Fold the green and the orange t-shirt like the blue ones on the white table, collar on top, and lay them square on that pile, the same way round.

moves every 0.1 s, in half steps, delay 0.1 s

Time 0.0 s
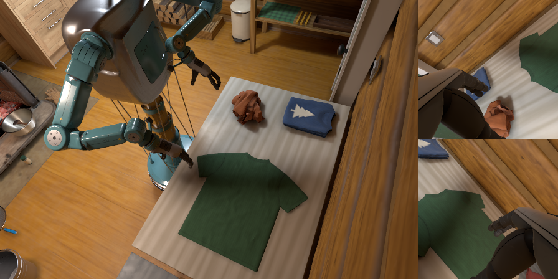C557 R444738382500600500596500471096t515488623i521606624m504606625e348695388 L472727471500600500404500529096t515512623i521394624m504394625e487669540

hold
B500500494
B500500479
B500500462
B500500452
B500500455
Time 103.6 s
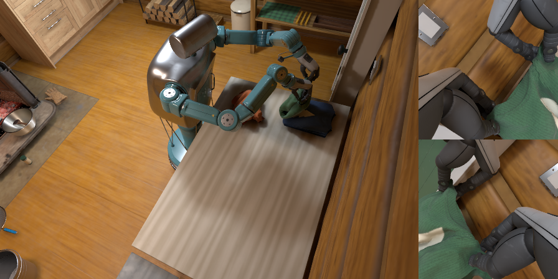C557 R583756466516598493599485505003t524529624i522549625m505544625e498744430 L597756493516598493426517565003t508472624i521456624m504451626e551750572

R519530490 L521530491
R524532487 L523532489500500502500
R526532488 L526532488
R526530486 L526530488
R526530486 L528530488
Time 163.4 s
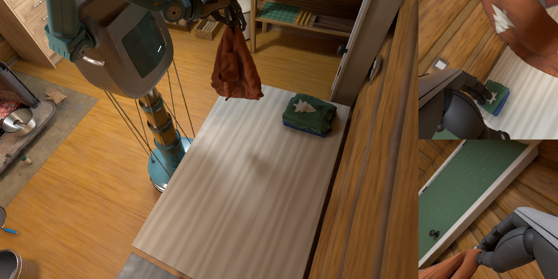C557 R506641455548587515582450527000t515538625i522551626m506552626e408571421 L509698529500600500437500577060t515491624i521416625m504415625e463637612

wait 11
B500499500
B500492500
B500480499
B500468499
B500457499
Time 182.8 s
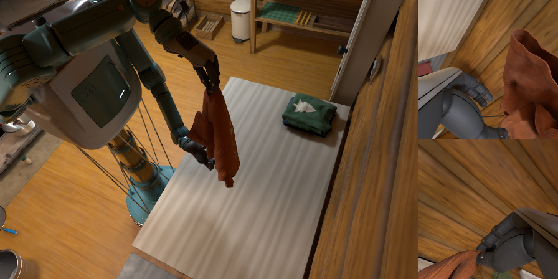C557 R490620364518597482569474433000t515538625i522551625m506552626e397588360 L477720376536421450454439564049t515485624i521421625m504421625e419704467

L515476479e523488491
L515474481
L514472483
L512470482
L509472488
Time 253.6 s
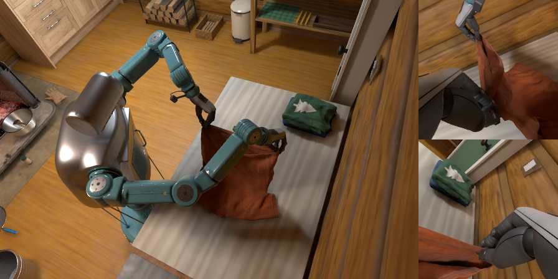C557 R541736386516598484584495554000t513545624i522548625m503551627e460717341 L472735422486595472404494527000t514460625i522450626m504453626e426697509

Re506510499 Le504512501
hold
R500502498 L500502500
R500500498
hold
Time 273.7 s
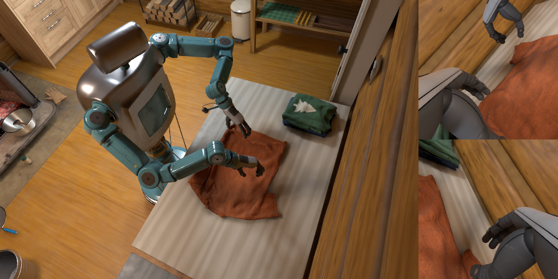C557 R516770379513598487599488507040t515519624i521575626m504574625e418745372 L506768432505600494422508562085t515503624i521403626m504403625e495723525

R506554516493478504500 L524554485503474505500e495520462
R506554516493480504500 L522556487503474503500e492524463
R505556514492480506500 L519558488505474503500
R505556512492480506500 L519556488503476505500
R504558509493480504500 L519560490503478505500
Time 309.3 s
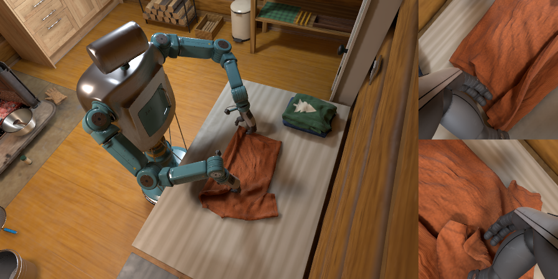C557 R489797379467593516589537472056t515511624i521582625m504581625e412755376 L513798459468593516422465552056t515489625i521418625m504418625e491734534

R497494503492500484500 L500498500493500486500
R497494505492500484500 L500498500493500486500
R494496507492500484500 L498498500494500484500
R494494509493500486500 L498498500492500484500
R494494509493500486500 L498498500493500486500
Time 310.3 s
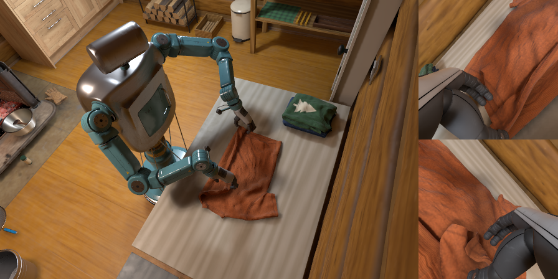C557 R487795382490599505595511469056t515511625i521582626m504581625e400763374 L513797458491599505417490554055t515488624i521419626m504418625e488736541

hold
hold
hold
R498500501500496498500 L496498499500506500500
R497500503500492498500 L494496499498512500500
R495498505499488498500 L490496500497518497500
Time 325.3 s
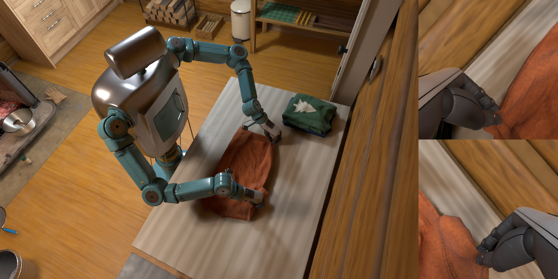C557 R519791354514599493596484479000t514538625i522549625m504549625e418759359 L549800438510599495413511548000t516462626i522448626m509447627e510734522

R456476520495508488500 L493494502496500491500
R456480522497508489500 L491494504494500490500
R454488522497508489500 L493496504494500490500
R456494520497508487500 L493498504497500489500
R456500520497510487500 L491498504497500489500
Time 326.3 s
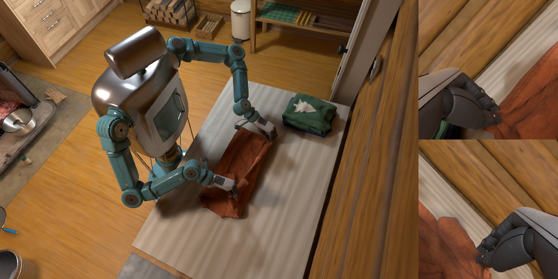C557 R496786365535592483586461466000t514538625i522549625m504549626e390771363 L545798440528595486417531546000t516462626i522448626m509447627e506739528

R456520522497508487500 L488500505495500488500
R458522521499508487500t506538480 L490502506495500488500e494506509
R460524519499508487500 L490504506496500491500
R465526516499508487500 L491504504496500493500
R472528516498508489500 L491506504496500493500
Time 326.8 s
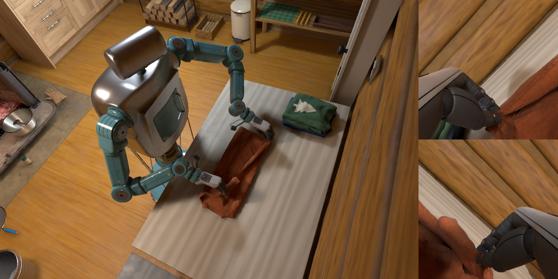C557 R486790369544587479578451461000t514538625i522549625m504549626e375776372 L543798441537591482421541545000t516462626i522448626m509447627e505741530

R479526511498506491500 L493506502498500493500
R484520508499504494500 L495504503499500496500
hold
hold
R500500500
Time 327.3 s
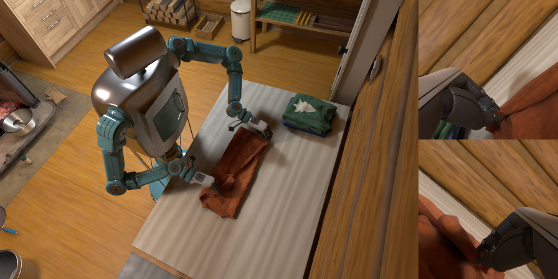C557 R480796373550583476572445457000t514538625i522549625m504549626e367777380 L542799441542589480423546544000t516462626i522448626m509447627e503743531

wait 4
Rt505533483i497480489m501491494 Lt504465482i497521489m496513492
R498500501t503510495i499500498m500507499 L498500501500500502500t501488494i499502498m496498498
R496498501501500502500t501482500i500524501m501522501 L498498501501500502500t499517499i500477501m497479500
R495498503503500505500t501471501i500530501m500525501 L497498503501500502500t500528499i499469500m498473499
R495496503503500505500t501471501i499524500m501519500 L495498503501500504500t500529500i499474499m499477499
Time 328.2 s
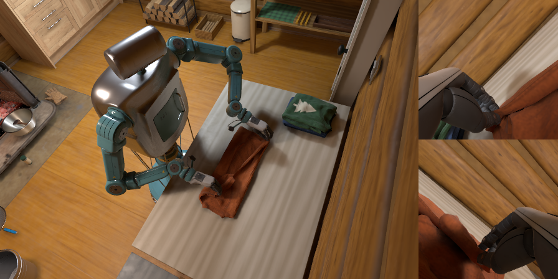C557 R480796373549584476572445457000t514539624i521552625m503554625e367777380 L541799442541589480422546544001t515461625i522446626m506444626e503743532

R495496503503500505500t500486499i499514499m501514499 L493498502502500507500t500515499
R498496501502500507500t500496499i500505499 L498496501502502507500t500504500i500497499
R502496500504502509500m500504500 L500496500504502507500m500499500
R504494501507500514500e526498479 L502496499507506512500
R506492499510500517500 L502498499509508514500
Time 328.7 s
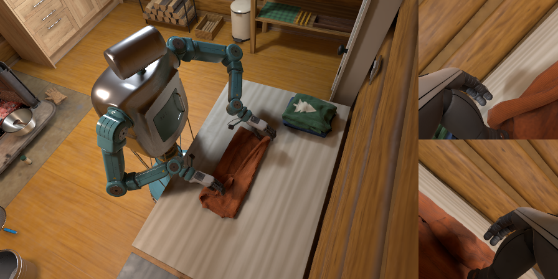C557 R479795373544587478575451455055t515511624i521581625m504582625e368777379 L540798442536592482421540546056t515488624i521418625m504418625e504741532

R507490498511500521500 L502498499511508515500
R510490500511500521500 L500498498511510515500
R512490501509500521500 L503496497510510517500
R513490499509500521500 L503496497510510517500
R515490499510500519500 L501496496511508515500
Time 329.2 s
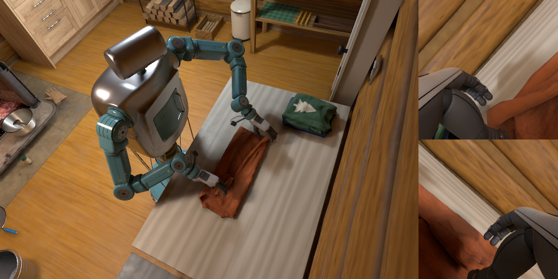C557 R480794374529595486581468452056t515511624i521582625m504582625e379777374 L540798442523596488420526554055t515488625i521418625m504418625e507735532

R515490499508500516500 L501498496509508513500
R511492498507500514500 L500498498508506510500
R508494500505500512500 L502498499504504507500
L500498500503502505500
R502498500
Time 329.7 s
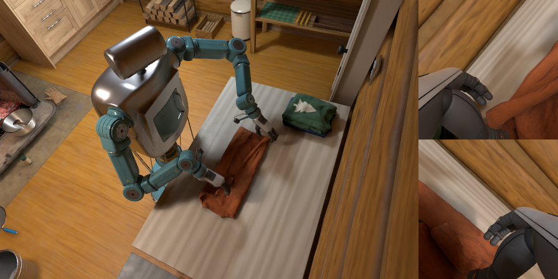C557 R483791374513599493585485450056t515511624i521582625m504582625e390776372 L540797441511599495422512561055t515488625i521418625m504418625e509731529

L500500500
hold
hold
R502500499500494500500 L500498498500506500500e504490501
R507500498501488502500 L500496498500512500500
R509500496501480504500 L503492497501520502500
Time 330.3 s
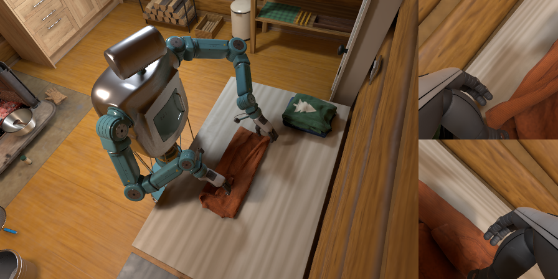C557 R483791374513599494586486451056t515511624i521582625m504582625e391776372 L540797441509599495423511563055t515488625i521418625m504418625e510730529

R511498497501474504500 L505492495503526503500
R513498497501468506500 L505492495505532503500
R515500496501466506500 L504492493505536503500
R517500496501464506500 L506492493503536505500
R517500498501464506500 L506494493503536505500
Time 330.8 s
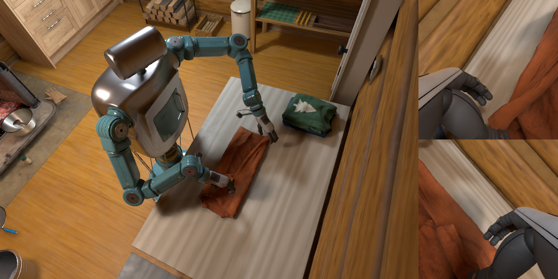C557 R486791373509600497595490471056t515511624i521582625m504582625e393772365 L541795440507600496438507578055t515488625i521418625m504418625e511724529

R515498497501464506500 L506496493503536503500e509466481
R515498497501464506500 L506496493503536503500
R515500497502464507500 L506498491505536503500
R515500497502464507500 L506500491505536503500
R515500497501466506500 L504500491503538503500
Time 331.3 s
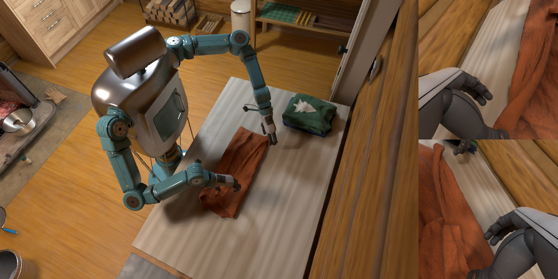C557 R490791373503600499600497507056t515511624i521582625m504582625e397766357 L542794438502600498469502595055t515488625i521418625m504418625e513717524

R515502497499466504500 L502500492501538502500
R515506499500464500500 L502504492500536502500
R515510497500462500500 L504506491500536500500
R515514497500462500500 L504510491500538500500
R515514499500464500500 L506510491500536500500
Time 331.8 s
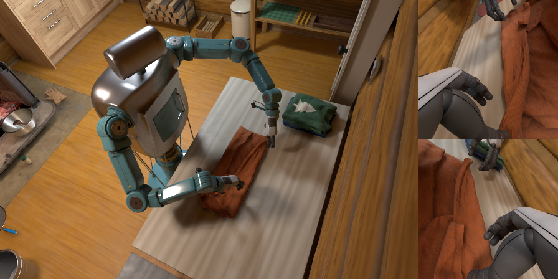C557 R494792372500600500592500539056t515511624i521582625m504582625e403761354 L543794436500600500502500600055t515488625i521418625m504418625e513723518

R512516501500464500500 L506512491500536498500
R511518498500464500500 L504512493500536498500
R508518500500466500500 L501514494500534500500
R503516503500468500500 L500514498500528500500
R492516506500476500500 L491514504500520500500
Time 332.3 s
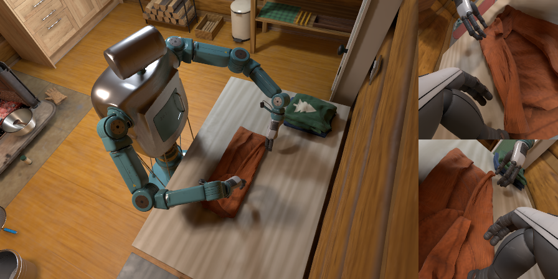C557 R497796372500600500575500566056t515511624i521582625m504582625e411758354 L544798434500600500534501594055t515488625i521418625m504418625e512729507

R483514512500486500500 L484512508500510498500e502500507
R476512515500492500500 L479510511500504498500e507496522
R473508516500494500500 L479508511500504500500
R471506518 L479506511
R470504522 L476502513
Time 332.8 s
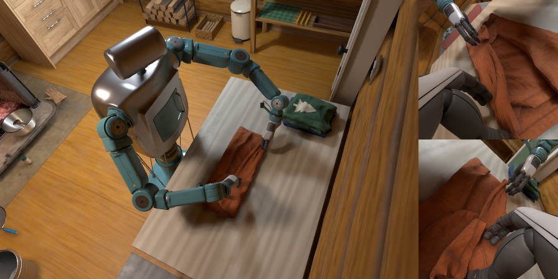C557 R493800375501600500565500576056t515511624i521582625m504582625e409759354 L541801436500600500544500590055t515488625i521418625m504418625e512730508

R468502523 L476500515
R466502523 L476502513
R466502523 L476502513
R466502523 L478502513
R466500523 L476500513
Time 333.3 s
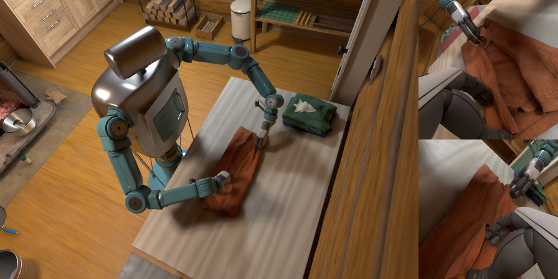C557 R484800381500600500565500576056t515511624i521582625m504582625e401761353 L534801439500600500544500590055t515488625i521418625m504418625e512730515

R466502523 L476500513
R468500521 L476500513500498500500
R471498520500502500500 L474500512500496500500
R473494518500504500500 L474494514500496500500
R473490520502506500500 L474490514500494500500e499482529
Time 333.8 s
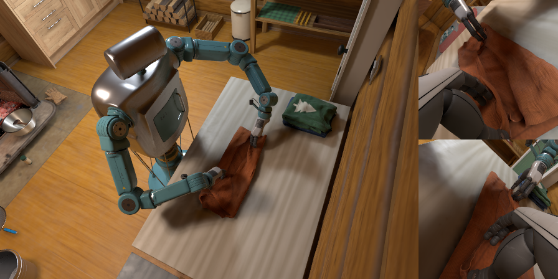C557 R475800386501600500565500576056t515511624i521582625m504582625e393763352 L528801442500600500543500590055t515488625i521418625m504418625e511729523

R475486517500508500500 L474486512500492500500
R478484513500508500500 L475484510500492500500
R486480507500510500500 L477480509500492502500
R491476502501512502500 L482476508500492502500
R493468496500514502500 L482470506500492500500
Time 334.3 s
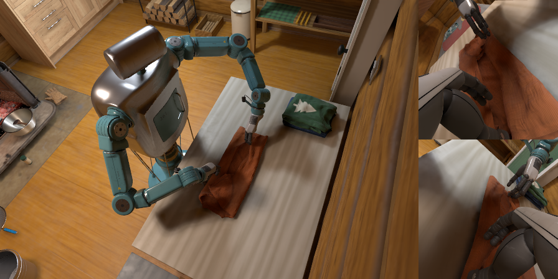C557 R469797390501600500570500571056t515511624i521582625m504582625e387762352 L521797445500600499537500593055t515488625i521418625m504418625e511724530

R493462494500516500500 L483464502500492500500
R494460492500514500500 L485462501500492500500
R494464492500512500500 L488464499502492500500
R494468490500510500500 L490470500502494500500
R496476493500508500500 L494478499500496500500
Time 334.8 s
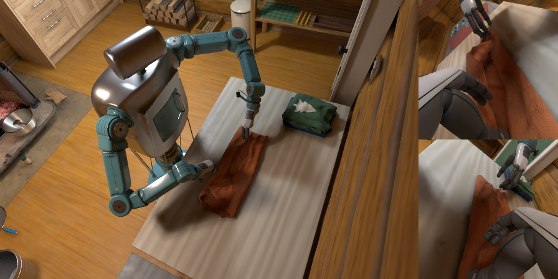C557 R468787389500600500579500562056t515511624i521582625m504582625e386760349 L517788446500600500530500596055t515488625i521418625m504418625e510719535

L496488499
hold
R500500500
hold
hold
B499498504
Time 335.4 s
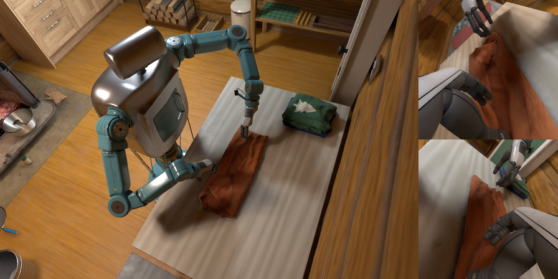C557 R467784388500600500581500559056t515511624i521582625m504582625e386759349 L516785446500600500528500596055t515488625i521418625m504418625e510718535

B498493514
B497485529
B496476544
B495470556
B495466564
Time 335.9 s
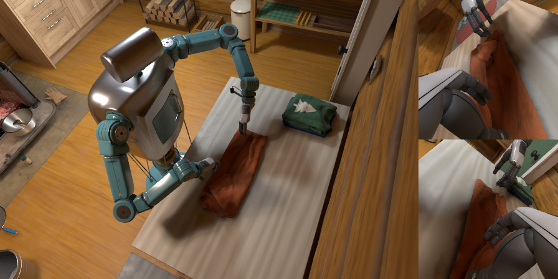C557 R470784389500600500574500567056t515511624i521582625m504582625e392759343 L513785452500600500518500598055t515488625i521418625m504418625e500718540

B495464569
B495463570
B495465567
B495469560
B496474550
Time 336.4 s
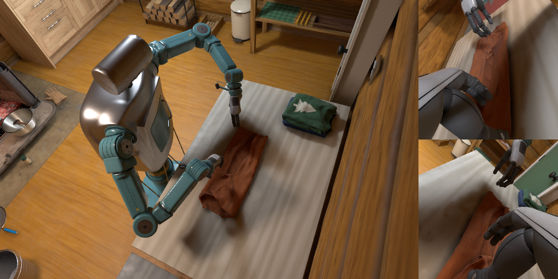C557 R477784393500600500555500584056t515511624i521582625m504582625e413759329 L502785465501600500492500600055t515488625i521418625m504418625e468718547

B497480538
L502500500 B498488524
hold
hold
hold
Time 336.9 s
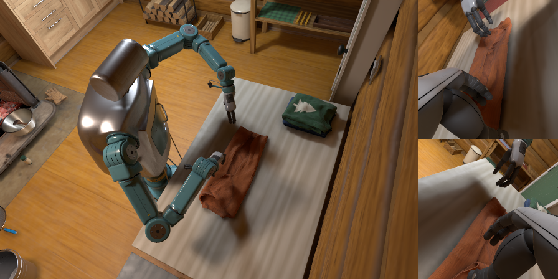C557 R480784396500600500546500589056t515511624i521582625m504582625e425759324 L497785470501600500482500598055t515488625i521418625m504418625e452718547

hold
hold
hold
R500500498t500502500i500499500m500499500 L500500498t500499500
R505500489t500506500i500495500m500495500 L497498487t500495500i500505500m500505500
R511498478500502500500m500495500 L492498471500502500500
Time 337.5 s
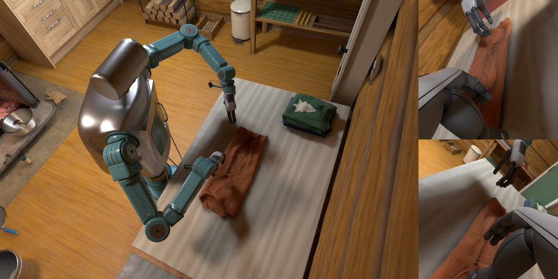C557 R480784396500600500546500589055t515512624i521581625m504581625e424759324 L498785470500600500482500598055t515488625i521418625m504418625e452718547

R517496465500504500500t500505500i500495500m500495500 L487496454500506500500t500496500i500505500m500505500
R521496454500506500500t501508499i500495499m500497499 L483494440500506500500t500497499i500502500m500501500
R525498446500508500500t500501500i500499500m500499500 L482494428500506500500t501485497i500509499m500504499
R526498444500508500500t500505500i500496500m500497500 L478494421500506500500t500498500i500502500m500501500e536494453
R526496444500508500500t499498501i500501501m500500501 L477494418500508500500t501489499i500508499m500505500e537494447
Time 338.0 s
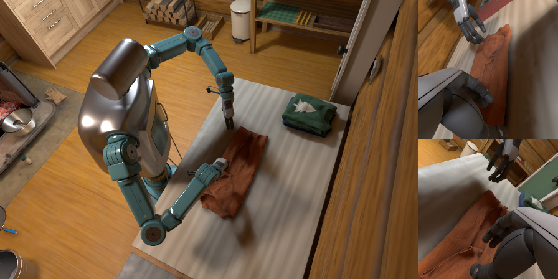C557 R484783386500600500550500587039t516520624i521574625m504575625e422755319 L494784457500600500486500599040t515479624i521425625m504424625e458718540

R523496446500508500500t500498500m500501500 L477494418500508500500t499506502i500497501m500500501e536496445
R520498449500508500500i500502500 L477498418500508500500t499506501e532502444
R519500453500508500500 L475496418500506500500e531502440
R516500459500508500500 L472496419500506502500t500503500i500498500e528502437
R513500462500506500500 L472498419498508501500e524502434
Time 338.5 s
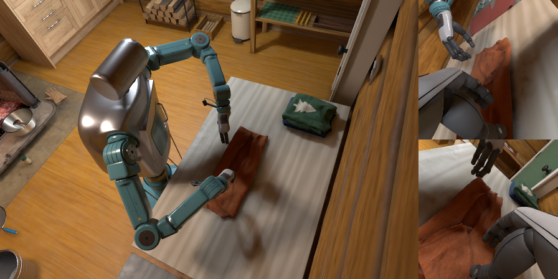C557 R490783372500600500556500583042t515518624i521575625m504576625e420751315 L488783435500600501492499600040t515481625i521425626m504425625e467717525

R508498467500506500500 L472500419498508500500
R505500470500506500500 L470502419500508500500
R505502470498506500500 L472500419500508500500
R505502472500506500500 L470500419498508500500
R502502476500506500500 L470502421498508500500
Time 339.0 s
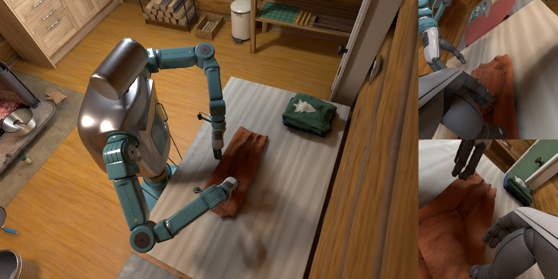C557 R493783363500600500560500580042t515518624i521575625m504576625e417748312 L481783413499600500500500600041t515481625i521425626m504425625e473718507

R502504476 L470504421500508498500e504502423
R501504478500504500500 L468504418500508500500e500500422
R503504478500506500500 L468504418500508500500e492518422
R500504482500506500500 L468504418498508500500e483540426
R500506484500506500500 L468506420498508500500e474552428
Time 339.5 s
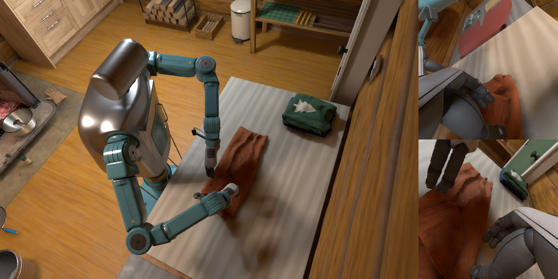C557 R493783358500600500564500577042t515518624i521575625m504576625e415746310 L473784394499600500506500600041t515481625i521425626m504425625e473721486

R499506487 L468506427500508498500e470552429
R498506489500504500500 L470506435500506498500e472536436
R498506493 L477506449498506500500
R499504496500502500500 L484504463
L493502480
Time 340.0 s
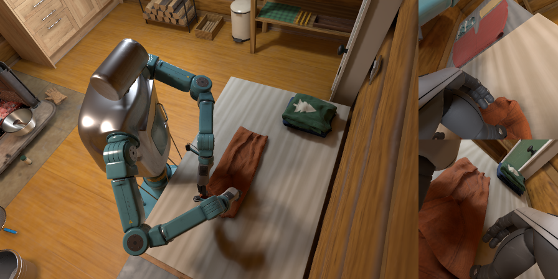C557 R493785354500600500567500574042t515518624i521575625m504576625e413745309 L465785374500600500514500599041t515481625i521425626m504425625e466731469

L498500493
hold
hold
hold
R500506500 L500506500e496516499
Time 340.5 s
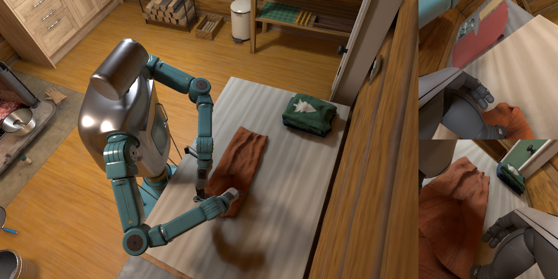C557 R493785353500600500567500574042t515518624i521575625m504576625e412745309 L464785371500600500514500599041t515481625i521425626m504425625e465731466

R500520500e501510496 L500520500e490552500
R500538500e502520490 L502538500e488584499
R500550500e503528488 L502550500e488596497
R502552500e505530489 L500552500e489592495
R500546500e505526489 L498546500e489582495
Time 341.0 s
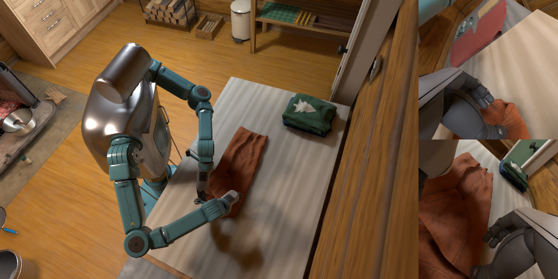C557 R493793353499600500567500574042t515518624i521575625m504576625e413749308 L464793371499600500514500599041t515481625i521425626m504425625e463746466

R500534500e503520486 L500534500e491572494
R500516500e503508486 L500518500e494554492
R500502500 L500504500e495528495
Le497506497
hold
